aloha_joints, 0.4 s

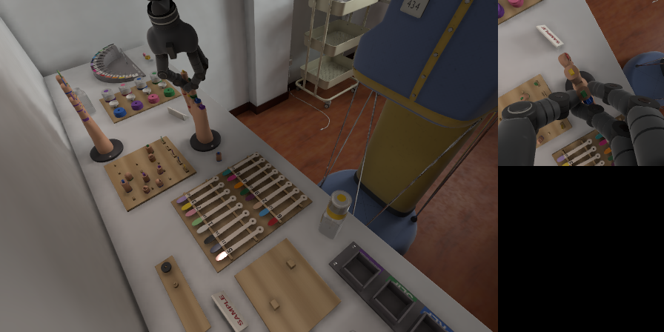R joints 131 33 -134 112 -77 27 3, 673 -301 998, -14 -21 -97, -88 47 3, 0, tips 0 -13 174, 15 17 178, -15 -4 172. Torso joints 614. Base. Camera 853 332 1365, -32 -58 -75, -85 53 -5
[2.280, 0.583, -2.332, 1.961, -1.339, 0.467, 0.054, 0.00, 0.000, -0.013, 0.174, 0.015, 0.017, 0.178, -0.015, -0.004, 0.172, 0.614, 0.000, 0.000, 0.000]

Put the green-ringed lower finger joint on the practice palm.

[2.261, 0.589, -2.331, 1.962, -1.331, 0.451, 0.047, 0.00, 0.000, 0.015, 0.158, 0.015, -0.012, 0.165, -0.015, -0.015, 0.165, 0.613, 0.000, 0.000, 0.000]
